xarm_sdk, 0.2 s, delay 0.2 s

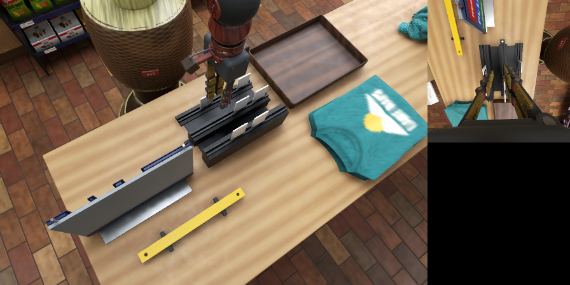R 481 173 1046, 1 -1 -100, -94 -35 0, 28. Camera 830 49 1627, -37 13 -92, 21 98 6
arm.set_servo_cartesian([481.1, 172.6, 1046.2, -179.7, -0.6, -69.5])
arm.set_gripper_position(180)

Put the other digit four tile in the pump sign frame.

arm.set_servo_cartesian([435.3, 246.0, 988.4, -179.7, 0.0, -69.5])
